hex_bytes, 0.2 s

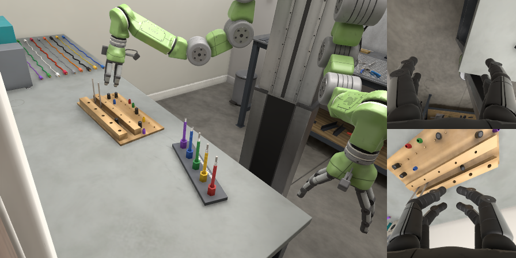R -296 481 1062, -22 97 -7, 28 -1 -96, 19, tips 19 -17 147, 18 18 147, -18 17 146, -18 -18 147. L 378 494 469, 0 100 0, -76 0 65, 126, tips 18 74 147, 18 -74 147, -18 -74 147, -18 74 147. Base. Camera 670, 4 54 84, 100 -8 0

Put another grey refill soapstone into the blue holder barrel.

6D760C86F81772585CDA5800800800800800800800800800800800800800800800800800800000800800800800800800800800800800800800800800800
